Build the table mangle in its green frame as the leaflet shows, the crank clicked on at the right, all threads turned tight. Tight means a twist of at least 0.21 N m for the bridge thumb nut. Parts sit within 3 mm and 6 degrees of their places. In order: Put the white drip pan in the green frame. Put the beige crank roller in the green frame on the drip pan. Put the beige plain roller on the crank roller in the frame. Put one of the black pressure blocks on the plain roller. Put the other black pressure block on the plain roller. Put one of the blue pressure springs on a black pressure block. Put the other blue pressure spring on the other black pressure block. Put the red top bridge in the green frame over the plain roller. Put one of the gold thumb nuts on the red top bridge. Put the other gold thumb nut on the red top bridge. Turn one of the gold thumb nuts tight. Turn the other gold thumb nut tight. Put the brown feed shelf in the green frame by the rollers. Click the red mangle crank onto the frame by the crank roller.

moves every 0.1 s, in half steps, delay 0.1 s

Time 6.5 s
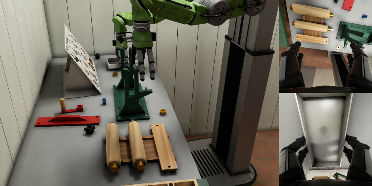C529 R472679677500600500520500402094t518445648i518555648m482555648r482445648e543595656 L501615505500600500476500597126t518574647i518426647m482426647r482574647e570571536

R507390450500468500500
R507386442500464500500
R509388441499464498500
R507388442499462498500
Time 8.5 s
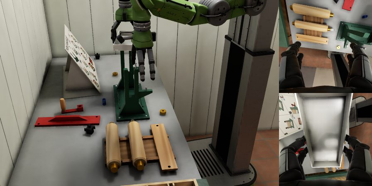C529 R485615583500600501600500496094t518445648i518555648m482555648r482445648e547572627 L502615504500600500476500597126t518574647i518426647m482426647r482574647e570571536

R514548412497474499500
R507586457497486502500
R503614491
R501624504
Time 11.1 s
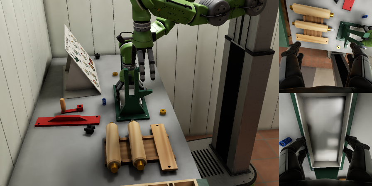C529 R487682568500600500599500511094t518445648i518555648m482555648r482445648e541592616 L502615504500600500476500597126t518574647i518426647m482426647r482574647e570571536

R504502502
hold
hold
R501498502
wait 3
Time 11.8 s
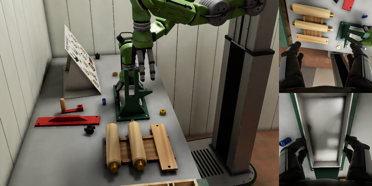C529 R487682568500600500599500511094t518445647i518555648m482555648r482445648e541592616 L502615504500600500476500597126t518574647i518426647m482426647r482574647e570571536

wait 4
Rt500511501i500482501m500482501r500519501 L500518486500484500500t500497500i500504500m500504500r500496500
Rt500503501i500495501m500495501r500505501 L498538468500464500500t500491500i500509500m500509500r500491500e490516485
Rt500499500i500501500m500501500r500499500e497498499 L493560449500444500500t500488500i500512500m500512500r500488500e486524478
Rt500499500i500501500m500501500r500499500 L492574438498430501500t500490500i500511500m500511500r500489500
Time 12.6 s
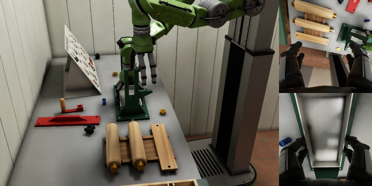C529 R487682568500600500599500511096t518444648i518555648m482556648r482444648e541592616 L501620501501600500464500593123t518570647i518431647m482431647r482569647e569573535

Rt500499500i500502500m500502500r500498500 L493582431498424501500t500493500i500511500m500511500r500489500
Rt500498500i500502500m500502500r500498500 L491582429498422501500t500494500i500511500m500511500r500489500
Rt500493500i500506500m500506500r500495500 L491584429497420502500t500495500i500511500m500511500r500489500
R502494503t500494499r500495499 L491584429497420502500t500494500i500511500m500511500r500489500
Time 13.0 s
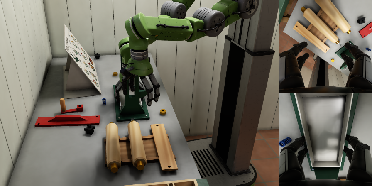C529 R486682568500600500599500511100t518442648i518558648m482558648r482442648e541592616 L499637486502600501422501562097t518558647i518445647m482445647r482555647e564580528

R502474503i500504499m500503499 L493582431498422504500t500493500i500504500m500504500r500496500
R502450503m500501499 L492576433498426504500t500492500i500504500m500504500r500496500
R504422502i500501499m500501499 L495562446497440502500t500491500i500503500m500503500r500497500
R504398502502500499500 L496544462497456502500t500498500i500509499m500509499r500491499
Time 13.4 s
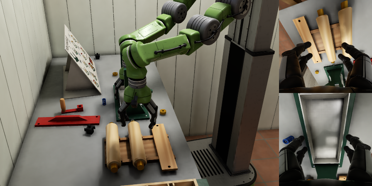C529 R486677568500600499599501511111t518436647i518563647m482562647r482437647e543592617 L497655471501600502400501510080t518550647i518454647m482454647r482546647e558583518

R502384503 L500522481497476502500t500484498i500531494m500531494r500469494
R502382503 L501506494497490502500t500499500i500499500m500499500r500500499
R502382503 L501498502t500501500i500492501m500492501r500508501
R501382502r500499500 Lt500505500
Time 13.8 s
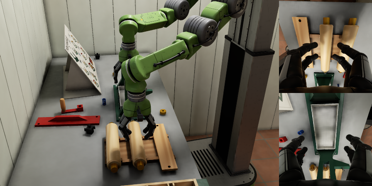C529 R487654568499600500599501511112t518436647i518564647m482564647r482437647e546588620 L497661466501600501401501488049t518538646i518473645m482473645r482527644e555583514

R501382502 Lr500507501
R499386506
R493406533
R487432564 Li500499500m500499500
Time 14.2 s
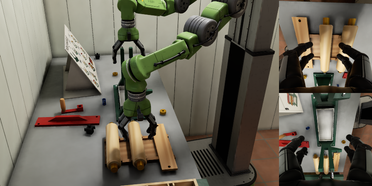C529 R487629568499600499599501511112t518436647i518564647m482564647r482436647e545579619 L497661466500600500401500488069t518543646i518458647m482458647r482542647e555583514

R481460591
R476482609
R475494617
R473496619
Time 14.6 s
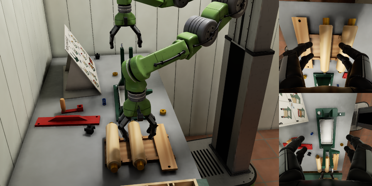C529 R482619585500600499599500511112t518436647i518564647m482564647r482436647e546575627 L497661466500600500401500488069t518543646i518457647m482457647r482543647e555583514

R473494616
R473494616
R475494617
R475496617
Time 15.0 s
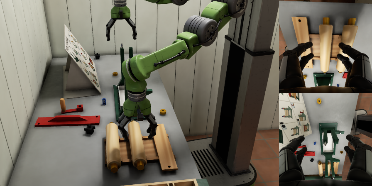C529 R476618609500600499599500511112t518436647i518564647m482564647r482436647e547574636 L497661466500600500401500488069t518543646i518457647m482457647r482543647e555583514

R475496615
R475494610
R480494590
R486496567
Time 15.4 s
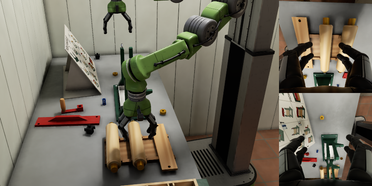C529 R470617633500600499599500511112t518436647i518564647m482564647r482436647e545572643 L497661466500600500401500488069t518543646i518457647m482457647r482543647e555583514

R494498535
R499498513
hold
hold
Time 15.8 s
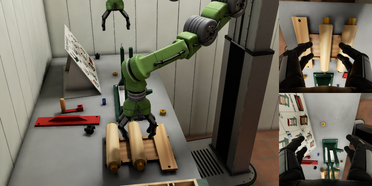C529 R468617642500600500599500511112t518436647i518564647m482564647r482436647e543571645 L497661466500600500401500488069t518543646i518457647m482457647r482543647e555583514

hold
R504500502
L502506513
L498520530
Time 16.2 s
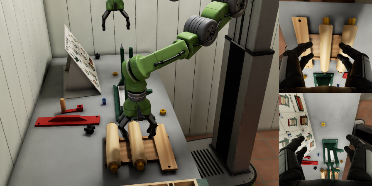C529 R468617642500600500599500511112t518436647i518564647m482564647r482436647e544571645 L497661466500600500401500488069t518543646i518457647m482457647r482543647e555583515

L498534547
L496544555
L498552552
L499554534
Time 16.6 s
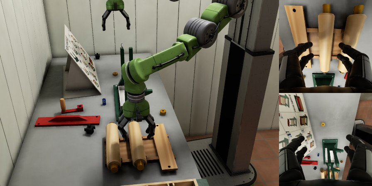C529 R468617642500600500599500511112t518436647i518564647m482564647r482436647e544571645 L496668474500600500401500488069t518543646i518457647m482457647r482543647e556587519

L499548517501502502500
L501538504
L503524501
hold
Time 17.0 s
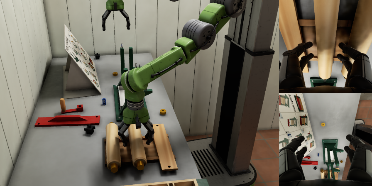C529 R468617642500600500599500511112t518436647i518564647m482564647r482436647e544571645 L495680479500600501401500489069t518543646i518457647m482457647r482543647e554588519

hold
hold
hold
L501498502t500494500i500506500m500506500r500495500
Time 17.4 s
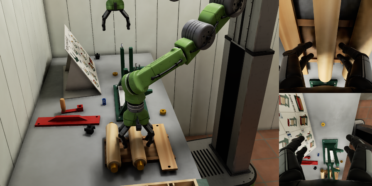C529 R468617642500600500599500511112t518436647i518564647m482564647r482436647e544571645 L495680479500600501401500489069t518543646i518457647m482457647r482543647e554588519

Lt500489500i500511500m500511500r500489500
Lt500488500i500512500m500512500r500488500
Lt500497500i500503500m500503500r500497500
Lt500489498i500517496m500517496r500483496
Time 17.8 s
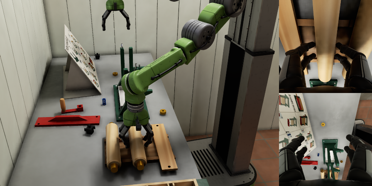C529 R468617642500600500599500511112t518436647i518564647m482564647r482436647e544571645 L495680479500600501401500489051t518533646i518466647m482466647r482534647e554588519

Lt500474491i500537486m500537486r500463486
Lt500460481i500553469m500553469r500447469
Lt500459480i500554468m500553468r500446468
Lt500462482i500551471m500550471r500449471
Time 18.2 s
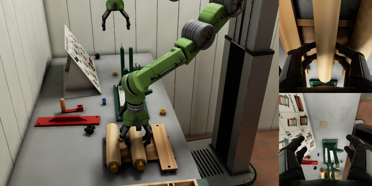C529 R468617642500600500599500511112t518436647i518564647m482564647r482436647e544571645 L495680479500600501401500489043t518529646i518471646m482471646r482530646e554588519

Lt500465485i500548475m500548475r500452475
L503480501t500467486i500546477m500546477r500455477
L501454502t500469487i500544479m500544479r500456479
L500422500t500469488i500543480m500543480r500457480
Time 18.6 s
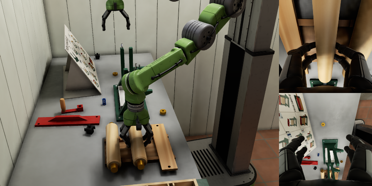C529 R468617642500600500599500511112t518436647i518564647m482564647r482436647e544571645 L495679479500600501401500489042t518529645i518471646m482471646r482529646e555588520

L500396500t500470488r500458480
L501376502m500542480r500458481
L501370502
L499372503499500498500
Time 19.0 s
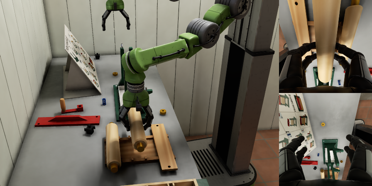C529 R468617642500600500599500511112t518436647i518564647m482564647r482436647e544571645 L495657479499600500401499489043t518529645i518471646m482471646r482529646e559588523

L498374501
L498374504
L499376510
L498386533
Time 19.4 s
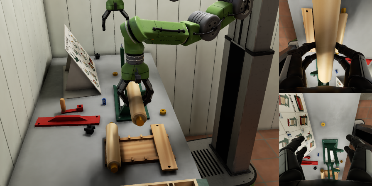C529 R468617642500600500599500511112t518436647i518564647m482564647r482436647e544571645 L495632479499600500401499489043t518529645i518471646m482471646r482529646e559581523

L495404565
L494432595
L493464613
L491486621
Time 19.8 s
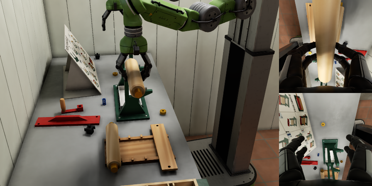C529 R468617642500600500599500511112t518436647i518564647m482564647r482436647e544571645 L494615494499600499401499489043t518529645i518471646m482471646r482529646e560574528

L490494622e509500547
L490496622e508498545
Re497500499 L491496621e507498543
L492498623
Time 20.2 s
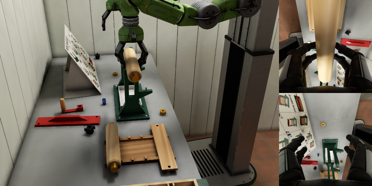C529 R468617642500600500599500511112t518436647i518564647m482564647r482436647e544571645 L491615519500600499401500489043t518529645i518471646m482471646r482529646e562575539

L492496623
R503498501 L491496621
L491496621
L492496618
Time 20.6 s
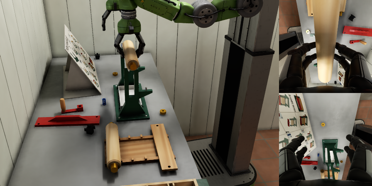C529 R468617642500600500599500511112t518436647i518564647m482564647r482436647e544571645 L489615545500600499401500489043t518529645i518471646m482471646r482529646e563576548

L493496617
L493494603
L496494582
L498496552
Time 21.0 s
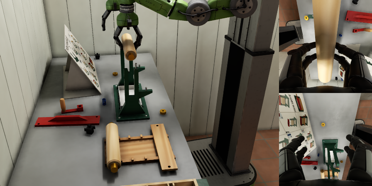C529 R468617642500600500599500511112t518436647i518564647m482564647r482436647e544571645 L486615570500600499401500489043t518529645i518471646m482471646r482529646e559576557

hold
hold
hold
L503494498
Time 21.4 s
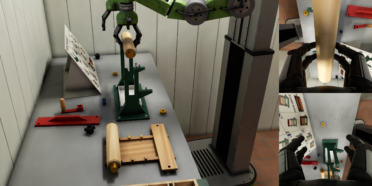C529 R468617642500600500599500511112t518436647i518564647m482564647r482436647e544571645 L486615573500600500401500489043t518529645i518471646m482471646r482529646e558577558

hold
L503498501
L504518499
Re497502499 L503538498501498502500e508516497
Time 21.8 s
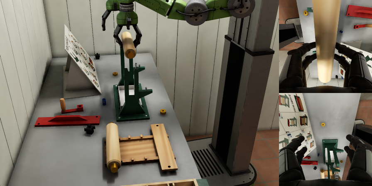C529 R468617642500600500599500511112t518436647i518564647m482564647r482436647e544571645 L486616573500600500401500489043t518529645i518471646m482471646r482529646e558577558

L503544498
L503538498
L503528498
L503518498
